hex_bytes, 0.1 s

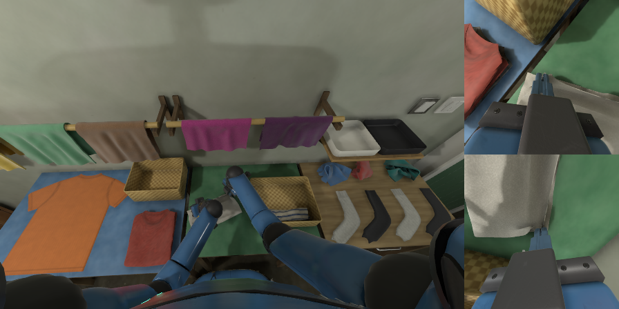R -7 881 437, -8 99 10, -68 -13 72, 2. L -184 862 349, -49 79 36, 81 26 53, 2. Base. Head -3 52. Camera 1684, 0 78 62, 100 0 0

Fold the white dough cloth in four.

800800800800800800FF57D1810814800800800FFF800800800800800
